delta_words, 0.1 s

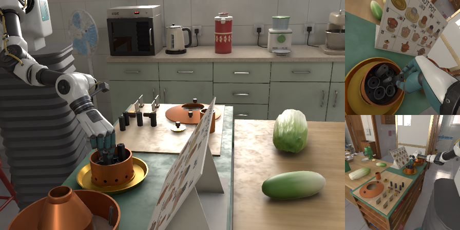R -216 462 908, 1 100 1, 75 0 -66, 8, tips 16 29 124, 16 60 126, 6 45 63, -10 43 56, -22 41 51. Base. Camera 567, -1 36 93, 100 4 0

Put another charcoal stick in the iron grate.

R right 0 open 3t500497500i499503500m500500500r500500500l500500500 B500500500
